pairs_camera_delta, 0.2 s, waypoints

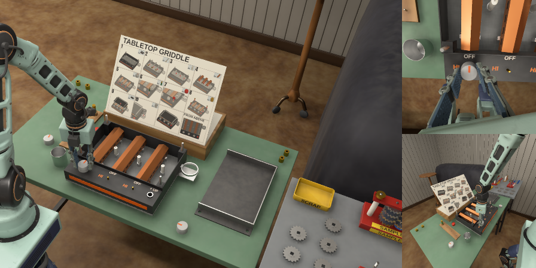R -397 96 1484, -7 71 70, 99 12 -2, 35. Base. Camera 1241, 8 -71 -70

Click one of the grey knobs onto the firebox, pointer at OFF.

position x=+0 y=+3 z=+3 grip=-9
